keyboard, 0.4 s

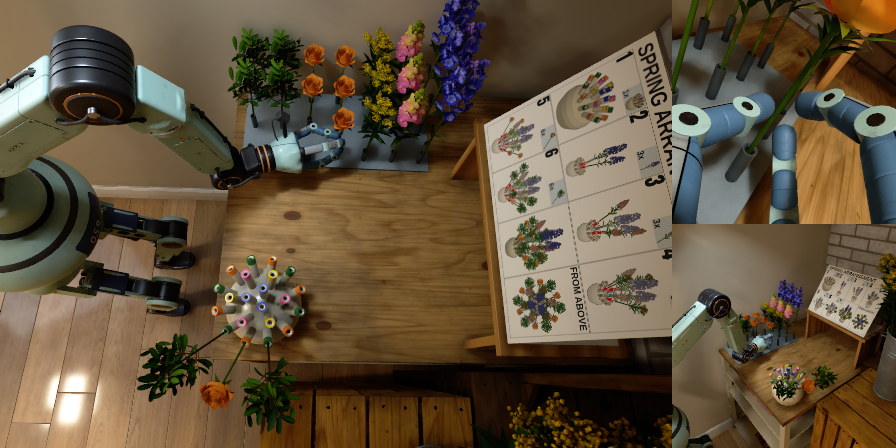R 39 858 483, 94 10 32, 32 2 -95, 17, tips 0 -16 146, 14 9 147, -14 9 147. Base. Camera 955, 4 95 32, 100 -4 0

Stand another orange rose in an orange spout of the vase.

> d4 f1 w2
